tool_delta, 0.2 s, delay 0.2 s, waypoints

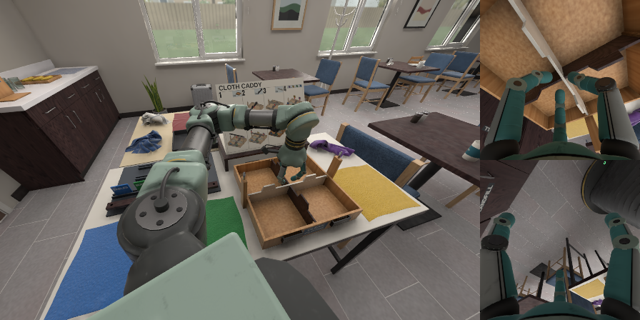R 479 305 -265, 0 100 0, -53 0 85, 142, tips 0 -82 147, 71 41 147, -71 41 147. L 172 437 421, 4 100 5, -29 -3 96, 30, tips 0 23 147, 20 -11 147, -19 -11 147. Base. Head 58 40. Camera 546, 0 64 76, 100 0 0

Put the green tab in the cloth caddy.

R500501499500500500500 L538553468500500500499t500499500i499501500m501501500 B500500500 E497500
